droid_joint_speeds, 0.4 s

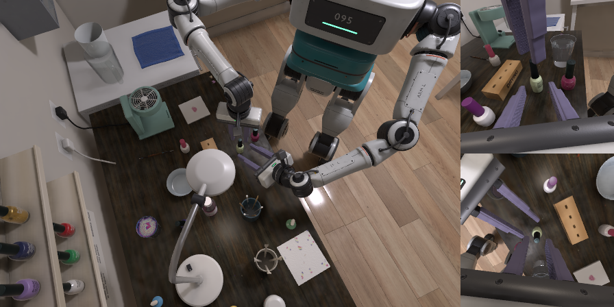R joints 94 38 -100 101 -88 82 47, 462 -162 116, 0 0 -100, 26 -96 0, 34. L joints 62 8 -82 50 -51 63 -92, 474 -126 44, -29 -82 -50, -94 34 0, 49. Torso joints 324. Base. Camera 859 44 994, -34 -22 -91, -46 89 -4

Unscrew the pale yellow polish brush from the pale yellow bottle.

[0.00, -0.03, -0.09, -0.02, -0.01, -0.09, 0.00, 0.73, -0.03, -0.08, -0.01, -0.05, -0.01, -0.04, -0.01, 0.62, -0.002, 0.000, 0.000, 0.000]
